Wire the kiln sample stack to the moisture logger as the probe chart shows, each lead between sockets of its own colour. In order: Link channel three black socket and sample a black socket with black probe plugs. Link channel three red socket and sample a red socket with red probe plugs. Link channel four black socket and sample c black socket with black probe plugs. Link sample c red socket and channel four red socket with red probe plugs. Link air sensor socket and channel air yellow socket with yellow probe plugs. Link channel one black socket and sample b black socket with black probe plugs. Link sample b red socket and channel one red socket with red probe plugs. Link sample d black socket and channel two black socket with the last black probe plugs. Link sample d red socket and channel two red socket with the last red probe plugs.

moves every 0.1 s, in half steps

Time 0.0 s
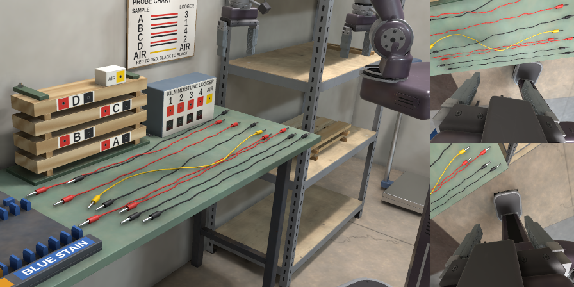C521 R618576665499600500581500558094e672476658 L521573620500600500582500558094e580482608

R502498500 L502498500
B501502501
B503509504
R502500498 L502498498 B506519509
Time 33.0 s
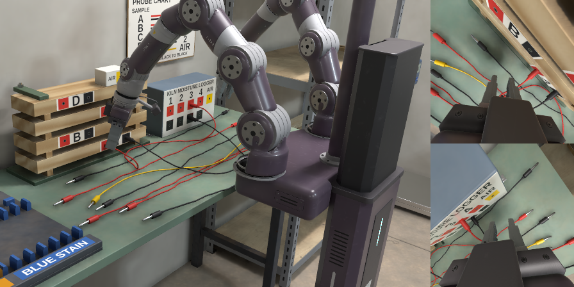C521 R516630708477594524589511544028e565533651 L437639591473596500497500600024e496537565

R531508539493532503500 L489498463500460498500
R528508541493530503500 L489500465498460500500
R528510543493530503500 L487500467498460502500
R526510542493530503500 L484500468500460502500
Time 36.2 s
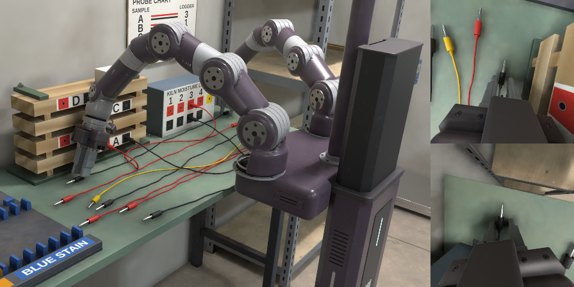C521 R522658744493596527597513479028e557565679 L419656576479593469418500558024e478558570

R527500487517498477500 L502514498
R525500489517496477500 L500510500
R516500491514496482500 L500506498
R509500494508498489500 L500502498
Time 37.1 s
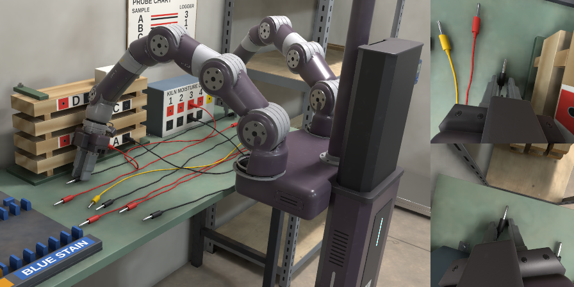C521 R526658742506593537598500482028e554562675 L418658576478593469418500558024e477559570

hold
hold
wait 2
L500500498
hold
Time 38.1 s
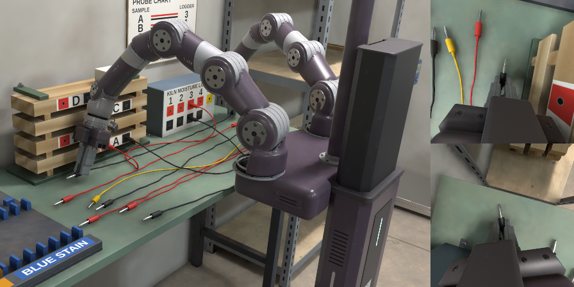C521 R527655741506592538599501484013e555560674 L420653576477593470420500561013e479556570

R521456466500480500500 L529424500500530500500
R525466458500476500500 L532426503500534500500
R525476456498474500500 L532432505500536498500
R521484457498474500500 L529440506500538498500
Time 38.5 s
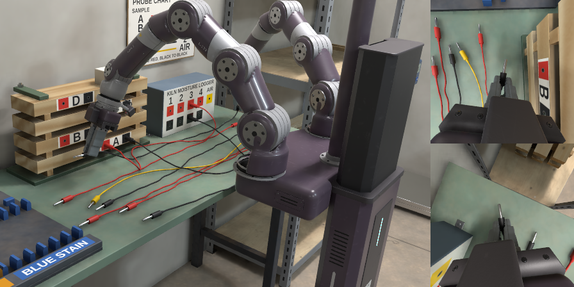C521 R532648732499592538600500502013e560549668 L426638577470593477439500579013e489543566

R517490459498472500500 L529444508500538498500
R510490459498474500500 L530450512500536500500
R507490458500474500500 L533454519500536500500
R499492457500474500500 L534458525500538500500
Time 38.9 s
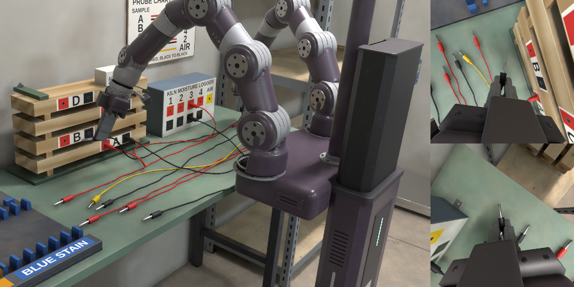C521 R534646724492592537598500521013e564543663 L432628580465592486462500592013e500534562

R492494458500472500500 L533464527500538498500
R488494461498472500500 L532470533500536498500
R483496462498474500500 L533474538500536498500
R479496463500474500500 L532478541500538500500
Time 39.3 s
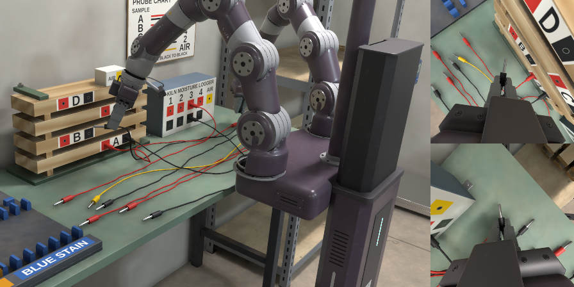C521 R531646716485593535592500540013e565539660 L439622588463593495488500599013e507529560

R477496463500474500500 L534482544500538500500
R474496466500474500500 L533486546500538498500
R472498466500474500500 L533490548500538498500
R470498465500472502500 L532492554502538500500
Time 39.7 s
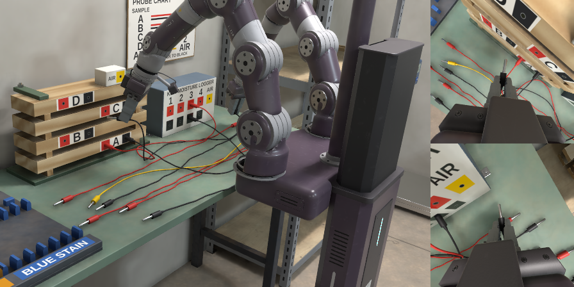C521 R525645709479593532582499557013e564538657 L446620598463593505516501599013e512527560

R470500465498472502500 L532492554502538500500
R466502466498472500500 L533494556502536498500
R462504466500472500500 L533496560502536498500
R457510469500474500500 L531500568500538498500
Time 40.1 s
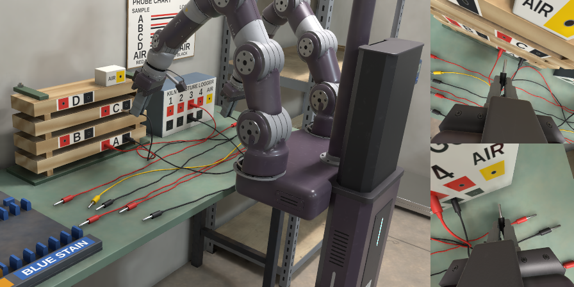C521 R518646702473593526569500572013e561538655 L453619610465593515541500591013e514527561

R457514473500474500500 L528504571500536500500
R461516480500478500500 L517508565502530500500
R470514488500486502500 L506510548502522498500
R478508497500492502500 L496506530
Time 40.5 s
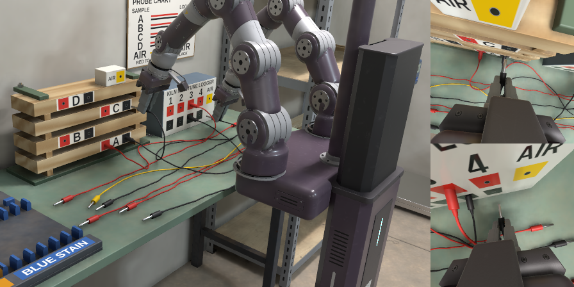C521 R510650699470593522559500581013e557541655 L456621622470593521558500582013e513529567

R485500503 L490500516502504500500
R491496506 L491498506
R495498505 L493498503
R498500502
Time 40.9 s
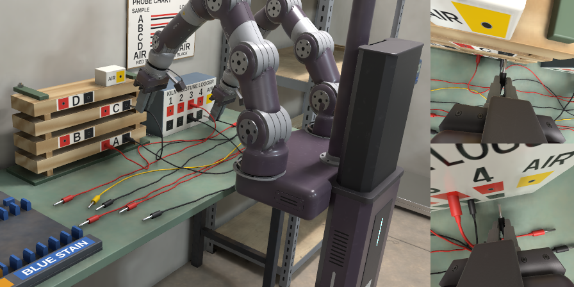C521 R508650700470593522558500581013e556542656 L454621624469593522558500581013e511530568

hold
hold
L502498498
R500496498
R496496501 L496500499
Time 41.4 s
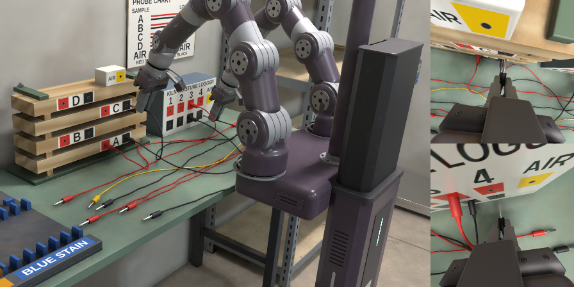C521 R508650700469593522558500581013e556542656 L454621624469593522558500581013e511530568

R489496504 L490500500
R487498505 L489500502
R486498507 L491500504
R486498507 L488498508
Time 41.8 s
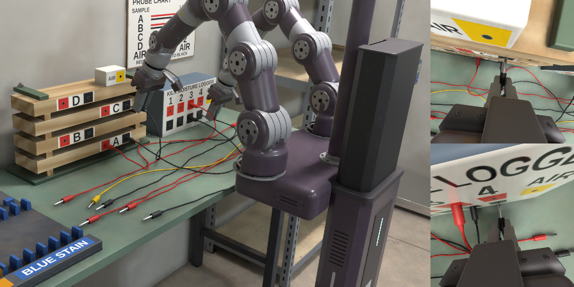C521 R505650701470593522558500581013e554543657 L451621625470593522558500581013e510531569

R486496509 L486498509
R483498513 L483498511
R478496516 L481500512
R478498516 L479498514
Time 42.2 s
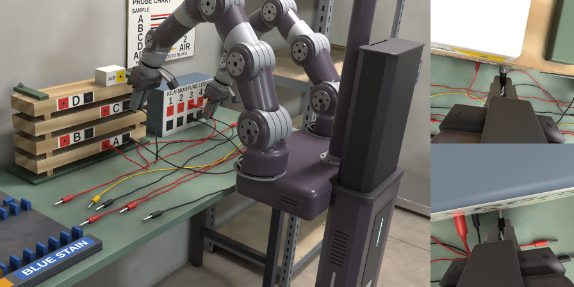C521 R502650704470593521558500581013e552545658 L448621627470593522559500581013e507533571

R476498517 L474500517
R476498517 L476498517
R473498521 L472500519
R474498519 L476500517
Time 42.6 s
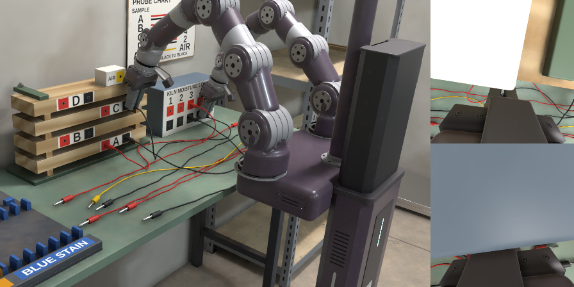C521 R499650706471593521558500581013e550548660 L445621629471593521558500581013e504536574

R483498513
R490498508 L490498508
R495498503 L495498503
R500498500 L500498500
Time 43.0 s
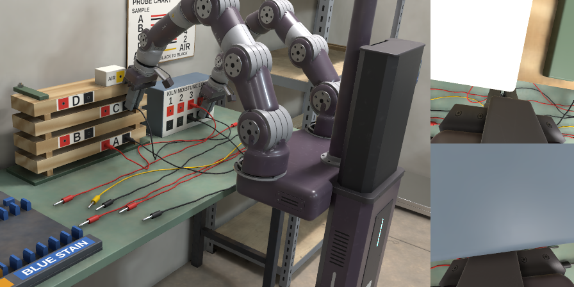C521 R499650706470593521558500581013e550548659 L445621629471593521558500581013e504536574

R505498497 L503498496
hold
hold
R503496496500502500511 L503496496500500500511
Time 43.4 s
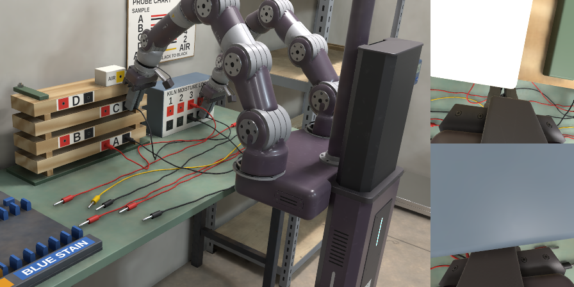C521 R499650706469593522558500581014e551547659 L445621629470593522559500581014e505535573

hold
R502496498 L502498498
hold
R502496498 L502496498
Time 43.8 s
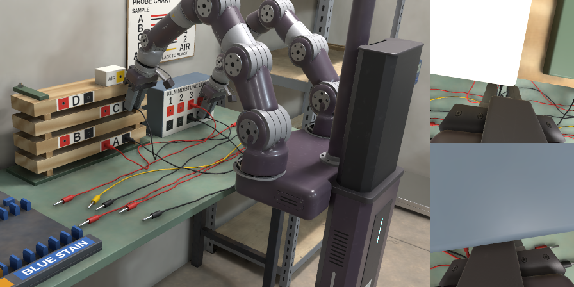C521 R499650706470593522559500581024e551547659 L445621629470593522559500581024e505535573

R509480494 L508478489500498502500
R519462488500502500500 L513460476500496502500
R525460487498516498500 L509454445500484500500
R527470489495530493500 L499462416500470498500
